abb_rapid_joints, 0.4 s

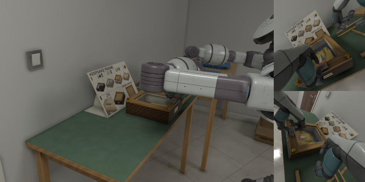R joints 105 71 -69 108 93 -59 -10, 708 -326 148, -1 1 -100, 71 71 0, 16, tips 25 32 134, 26 83 136, 9 54 93. L joints 124 18 -97 119 52 -94 106, 627 -123 108, 1 -1 -100, -100 -9 -1, 12, tips 24 -35 133, 26 -81 135, 9 -54 93. Torso joints 367. Base. Camera 156 1126 637, 48 -81 -34, -85 -52 3
T_ROB_R: MoveAbsJ [104.8,71.3,-69.3,108.4,93.0,-59.4,-10.4], vmax, fine, tool0;
T_ROB_R: g_MoveTo 16.3;
T_ROB_R: Set_thumb [24.5,32.0,133.7];
T_ROB_R: Set_index [26.0,83.3,135.7];
T_ROB_R: Set_middle [8.9,54.1,93.0];
T_ROB_L: MoveAbsJ [123.7,18.4,-96.9,118.5,52.2,-93.5,106.2], vmax, fine, tool0;
T_ROB_L: g_MoveTo 11.8;
T_ROB_L: Set_thumb [23.9,-35.4,133.0];
T_ROB_L: Set_index [26.2,-81.1,134.9];
T_ROB_L: Set_middle [8.9,-54.1,92.7];
Set_torso [366.7];
Set_base [0.0,0.0,0.0];

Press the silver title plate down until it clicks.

T_ROB_R: g_MoveTo 16.2;
T_ROB_R: Set_thumb [24.6,32.2,133.6];
T_ROB_R: Set_index [26.0,83.3,135.8];
T_ROB_R: Set_middle [8.9,54.1,93.1];
T_ROB_L: MoveAbsJ [123.6,17.7,-96.8,118.0,52.2,-93.7,106.3], vmax, fine, tool0;
T_ROB_L: g_MoveTo 6.0;
T_ROB_L: Set_thumb [23.9,-38.9,133.0];
T_ROB_L: Set_index [26.2,-77.6,134.9];
T_ROB_L: Set_middle [9.0,-54.1,92.8];
